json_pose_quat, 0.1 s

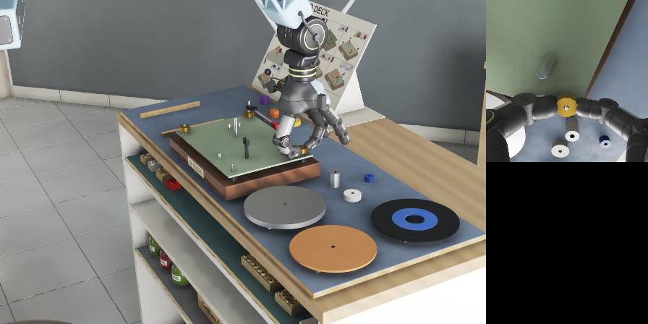R 749 -144 73, 0 0 -100, 86 51 0, 17, tips 0 -22 157, 30 113 166, 0 19 158, -30 113 166. Base. Camera 291 -1661 795, 19 89 -42, 97 -22 -4
{"arm": {"position": [0.749, -0.144, 0.073], "rotation": [0.003, -0.496, -0.868, 0.000], "gripper": 0.017, "thumb": [0.000, -0.022, 0.157], "index": [0.030, 0.113, 0.166], "middle": [0.000, 0.019, 0.158], "ring": [-0.030, 0.113, 0.166]}, "base": [0.000, 0.000, 0.000]}

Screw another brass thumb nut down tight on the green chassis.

{"arm": {"position": [0.749, -0.144, 0.075], "rotation": [0.001, -0.677, -0.736, 0.001], "gripper": 0.004, "thumb": [0.000, -0.020, 0.156], "index": [0.030, 0.115, 0.164], "middle": [0.000, 0.014, 0.157], "ring": [-0.030, 0.116, 0.164]}}
